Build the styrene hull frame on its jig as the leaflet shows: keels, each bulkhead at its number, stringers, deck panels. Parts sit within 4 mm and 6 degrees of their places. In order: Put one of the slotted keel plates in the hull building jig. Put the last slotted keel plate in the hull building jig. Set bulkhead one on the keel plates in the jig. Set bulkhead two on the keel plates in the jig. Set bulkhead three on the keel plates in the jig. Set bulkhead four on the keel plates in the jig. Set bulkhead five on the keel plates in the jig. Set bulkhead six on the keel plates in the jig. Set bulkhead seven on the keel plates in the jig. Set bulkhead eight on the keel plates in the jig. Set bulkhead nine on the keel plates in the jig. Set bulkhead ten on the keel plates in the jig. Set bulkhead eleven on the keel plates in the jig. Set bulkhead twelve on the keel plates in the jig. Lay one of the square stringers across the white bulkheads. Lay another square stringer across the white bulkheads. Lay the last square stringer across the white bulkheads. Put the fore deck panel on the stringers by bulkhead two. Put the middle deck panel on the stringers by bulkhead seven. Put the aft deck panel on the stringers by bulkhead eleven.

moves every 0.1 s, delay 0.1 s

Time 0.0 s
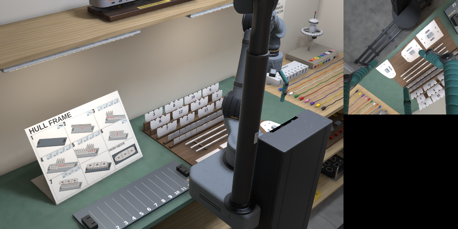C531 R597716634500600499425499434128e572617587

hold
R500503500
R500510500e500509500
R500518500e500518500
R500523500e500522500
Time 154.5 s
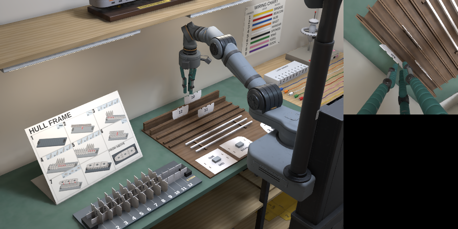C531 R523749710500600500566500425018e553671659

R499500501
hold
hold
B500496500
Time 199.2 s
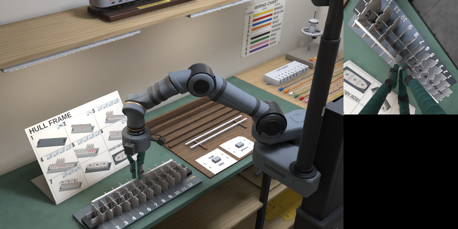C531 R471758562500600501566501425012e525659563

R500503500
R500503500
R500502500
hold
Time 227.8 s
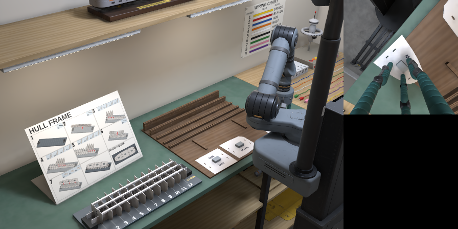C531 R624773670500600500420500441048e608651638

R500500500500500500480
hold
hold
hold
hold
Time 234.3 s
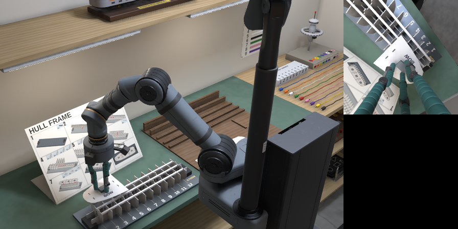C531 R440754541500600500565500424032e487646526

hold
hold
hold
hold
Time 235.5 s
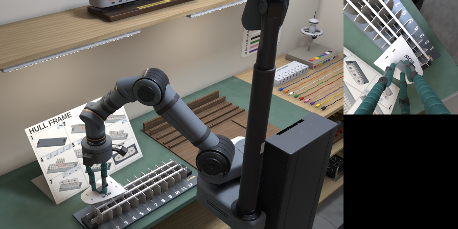C531 R442754539500600500565500424032e488645525

R513501483
R511502486500500499500
R508503490
R505505493
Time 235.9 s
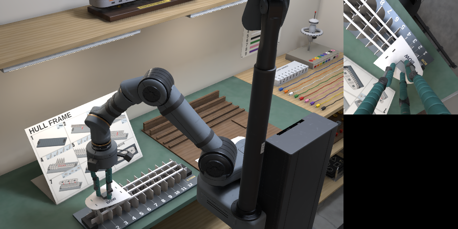C531 R447754532500600500565500424032e491643521

R503506496
R501504498
hold
hold
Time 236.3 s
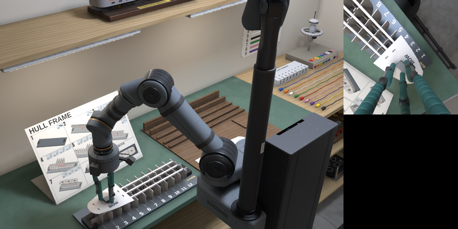C531 R448756531501600500565500424032e491643520

hold
R500501500
R500503500
R500504500
R500503500
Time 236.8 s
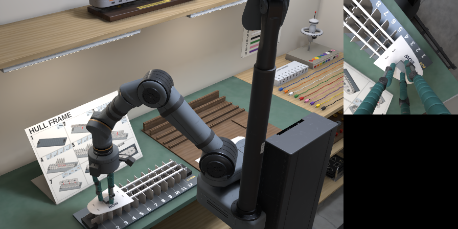C531 R447757531501600500565500424032e490644520

R500503500
R501503500
hold
hold
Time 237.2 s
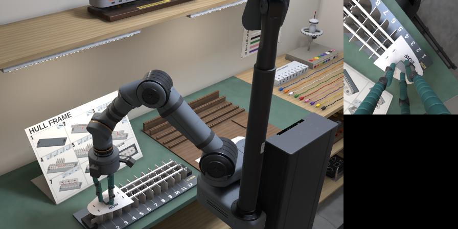C531 R448758531500600500565500424032e490644520

hold
R500501500500500500516
hold
R500500500
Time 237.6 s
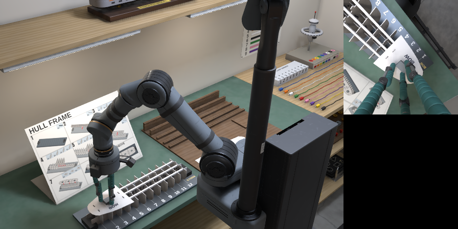C531 R448758531500600500565500424036e490644520

R500497500
R500491500
R501485500
R505485503
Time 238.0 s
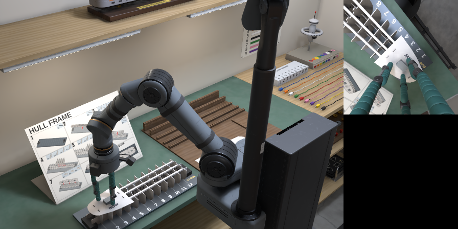C531 R448753531500600500565500424048e492642520

R512490509
R524495519
R534497527
R541500532
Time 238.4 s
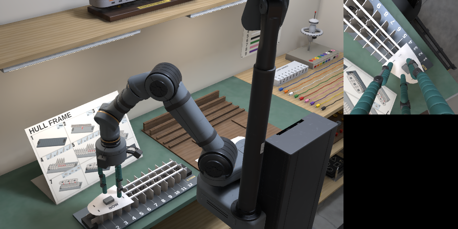C531 R457751539500600500565500424048e499637523

R544502534
R544502534e522492515
R544502534
R545502534
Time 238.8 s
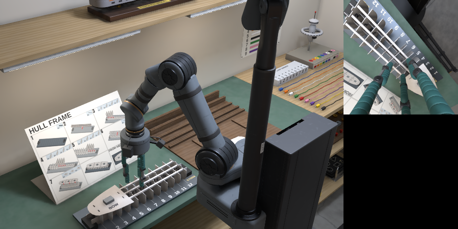C531 R476752553499600499565500424048e509633531

R544503535
R545503535501501498500
R545502534
R545502534
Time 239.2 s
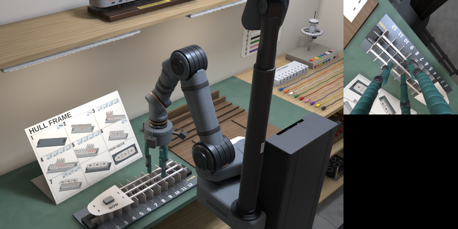C531 R495753568499600500564500423048e516631540

R544502535
R544503535e516502522
R544503535e517504523
R545504534e518506524
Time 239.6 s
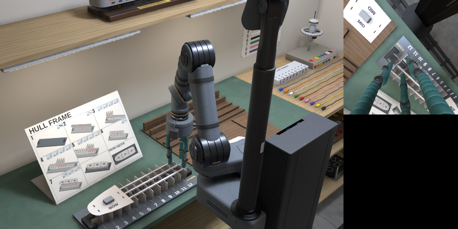C531 R514754582499600499564500423048e524631550

R545506536
R545509535
R544511534
R540511531
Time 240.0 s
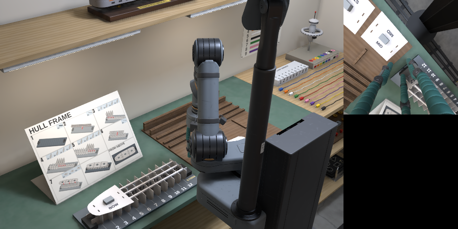C531 R533758597499600499564500423048e532635564

R534510527
R528509522
R523509518
R517510512
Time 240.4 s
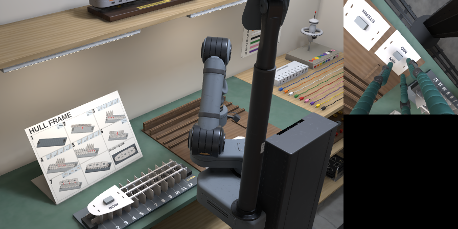C531 R546762607499600499564500424048e539639575

R510510508500500499500
R504506503
hold
hold
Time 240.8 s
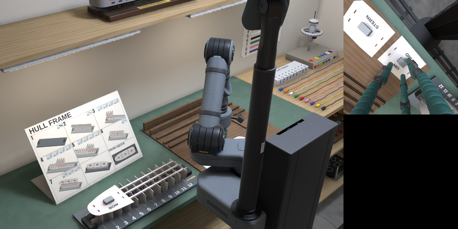C531 R549765609500600499565499424048e541641579

hold
hold
hold
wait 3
R500505500
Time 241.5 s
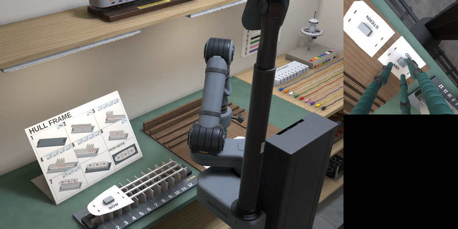C531 R549765609500600499564499424048e541641579

R500511500501500500500
R500514499
R500513499
R500511499
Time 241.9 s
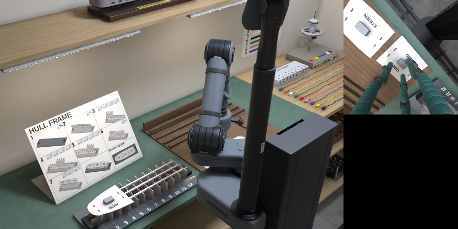C531 R549770609500600500564500424048e542644581

R500509500
R500505500
hold
hold
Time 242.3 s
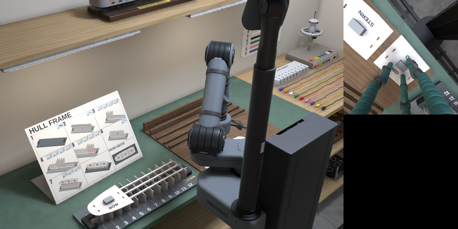C531 R549772609500600500564500424048e542645583

R500500500500500500480
hold
hold
hold
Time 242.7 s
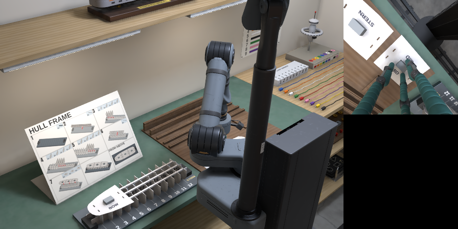C531 R549772609500600500564500424032e542645583

hold
hold
R500500500500500500495
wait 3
R500499500
R500492500
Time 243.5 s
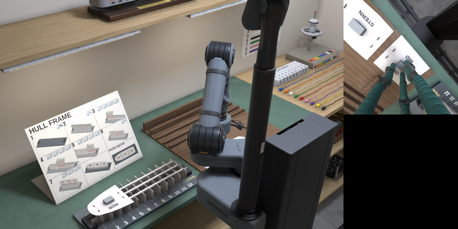C531 R549772609500600500564500424031e542645583

R499486499
R491483494
R482481490
R470479483
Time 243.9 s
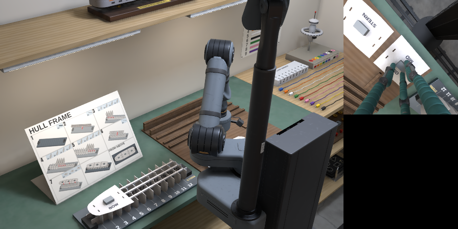C531 R546766607500600500564500424031e539640577

R460477477
R456476475
R455477474
R454480474499499501500
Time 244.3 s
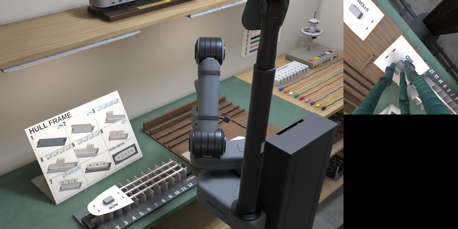C531 R529756598501600501564500424031e528633561

R453484473
R452490472
R451496472
R450499472
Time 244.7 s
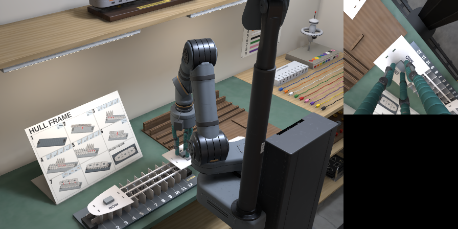C531 R506750584501600500565499424031e520631548

R450500473
R450501472499499502500
R451501473
R454501475
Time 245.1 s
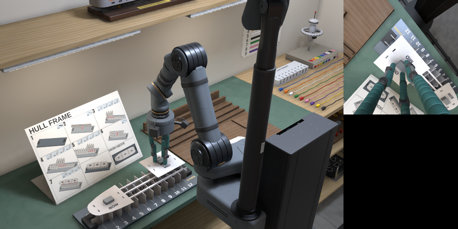C531 R488750574501600500566499425031e511633542

R458501477e482510486
R465502481e484509490
R472504484e486507493
R480506490
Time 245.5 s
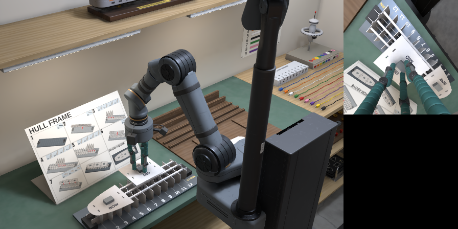C531 R470751563501600500566500425031e504636537

R487507494
R494505498
hold
hold
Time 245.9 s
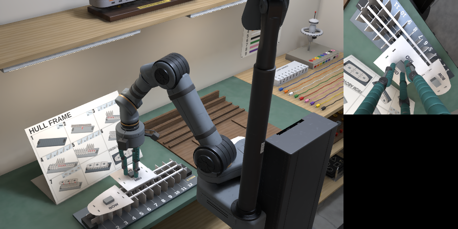C531 R467753562500600500566500425031e501638537

hold
hold
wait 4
R505500492
R511501485500500499500
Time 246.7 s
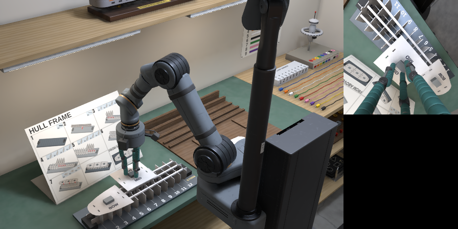C531 R467753561500600500566500425031e502637536

R514501482
R513502484500499499500
R509505489
R505507494
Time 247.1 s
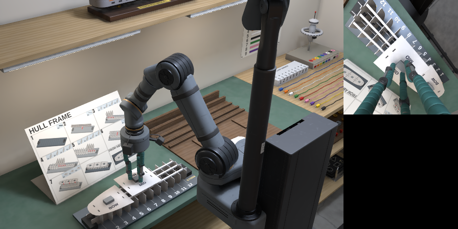C531 R473754554501600500566499425031e505636532

R502505497
hold
hold
hold
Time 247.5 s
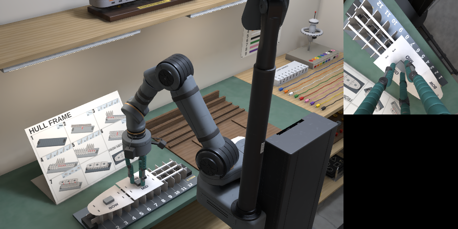C531 R473756553501600500566499425031e504636532

R500501501
R500503500
R500503500
R500503500
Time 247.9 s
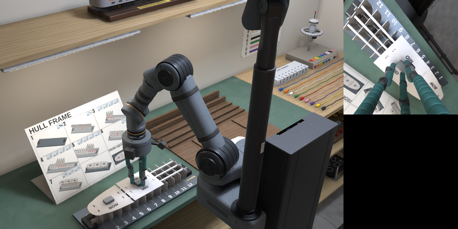C531 R473757553501600500566499425031e504637532

R500503500
R500503500
R500502500
hold
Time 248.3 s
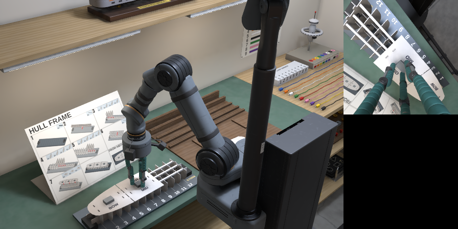C531 R473757553501600500566499425031e503637532

hold
R500501500500500500516
R500500500
hold
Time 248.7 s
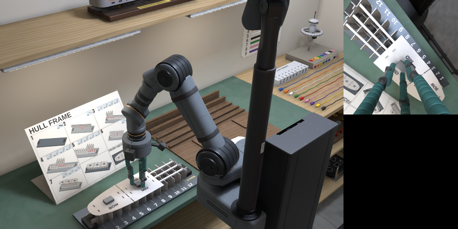C531 R473758553501600500566500425043e503637532

R500497500
R500491500
R501486501
R504486503
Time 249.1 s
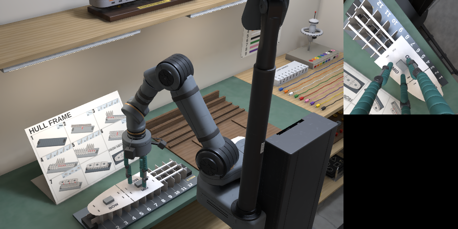C531 R473754554501600500566500425048e505635531

R510490507
R521495516
R531499525
R538501531
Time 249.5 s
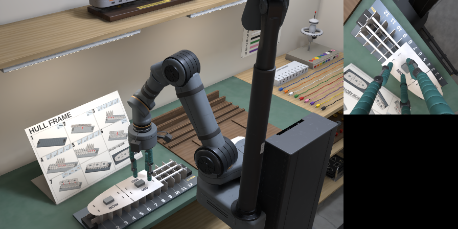C531 R482751560501600500566500425048e511633534

R540503533
R541504533
R541504533e515500521
R542504534e515501523
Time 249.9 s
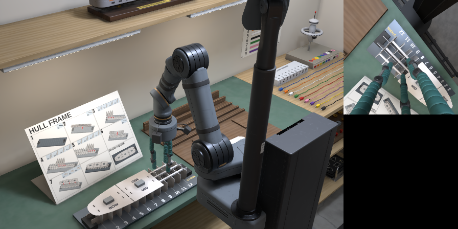C531 R501753576500600500566500425048e517631544

R542504534e515502523
R542504533
R542504533
R542505533
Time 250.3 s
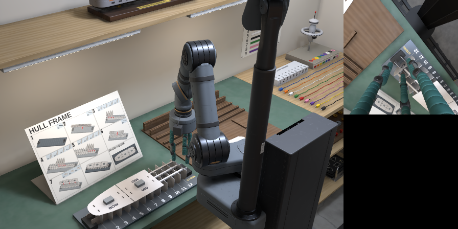C531 R519755590500600499566500425048e524632555

R542505534
R542505534
R541504533
R541504533
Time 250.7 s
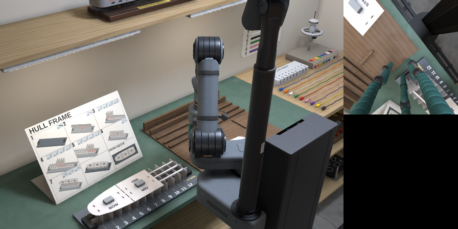C531 R535757603500600499566500425048e533635569

R541505533
R541505533
R542505533
R541505533
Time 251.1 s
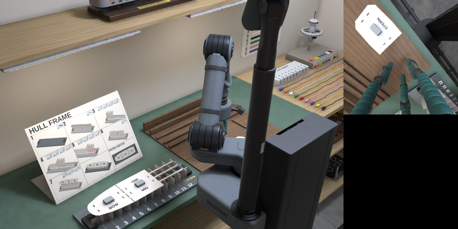C531 R555759619500600499566499425048e543639582

R540505532
R536505529501501499500
R532505525e518513519
R526505521e515512515
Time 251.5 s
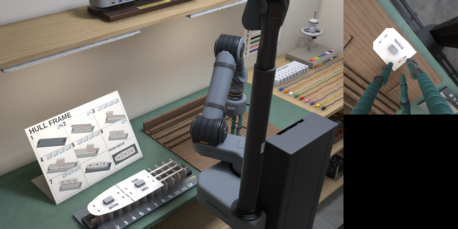C531 R570761631500600499566499425048e552644593

R522506517e514511514
R516507513e511510512
R510508508
R503505503
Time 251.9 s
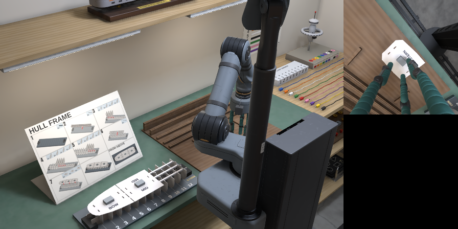C531 R576765636500600499566499425048e557648599

hold
hold
hold
hold
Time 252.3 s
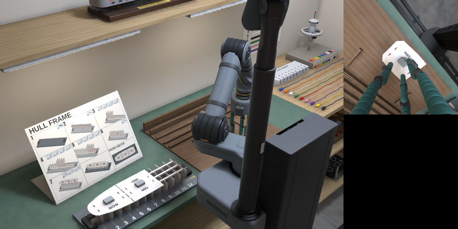C531 R576765636500600500566500425048e557649598

hold
hold
R500506499
R500512499
R500514499
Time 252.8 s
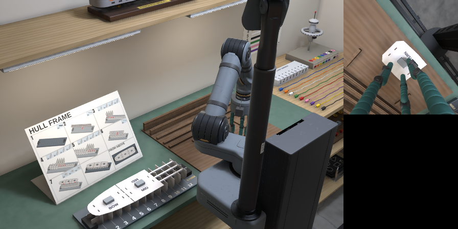C531 R576767636500600500566500425048e558650599

R500514499
R500512499
R500509499
R500504500
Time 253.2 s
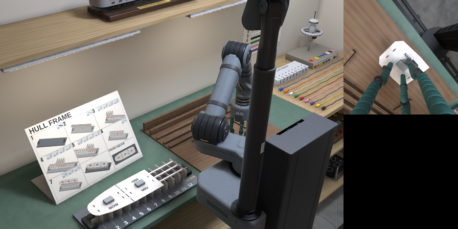C531 R576772636500600500566500425048e559653601

hold
hold
R500500500500500501480
hold
R500500500500500500500
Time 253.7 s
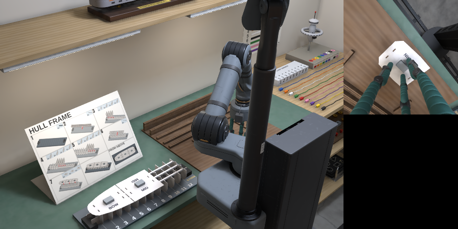C531 R576772636500600500566500425043e559653601

hold
hold
hold
R500500500500500500495
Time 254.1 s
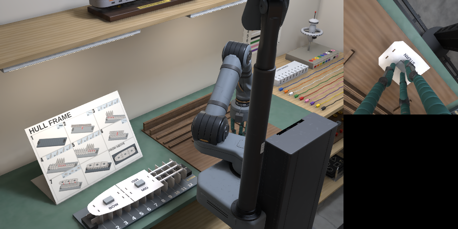C531 R576773636500600500566500425032e559653601

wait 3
R500497500
R500490500
R497486498
R490486494
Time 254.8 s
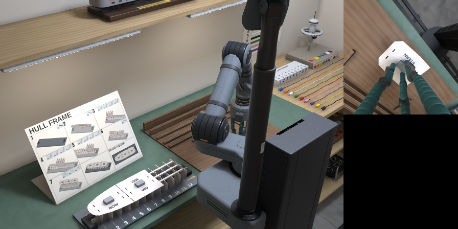C531 R576770636500600500566500425032e558651600

R480487487
R468487480
R460488476
R457490474
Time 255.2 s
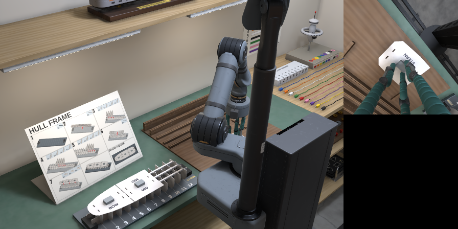C531 R563763628500600501566500425032e549644591

R456491473
R456490473
R456490473
R456490473
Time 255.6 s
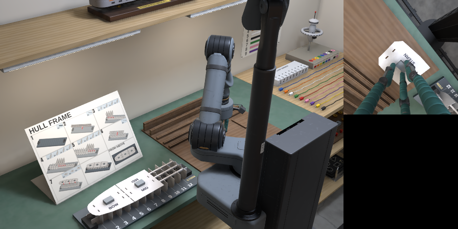C531 R544759616501600501566500425032e537638579

R455490473
R456490473
R456491472
R456492473e480495470
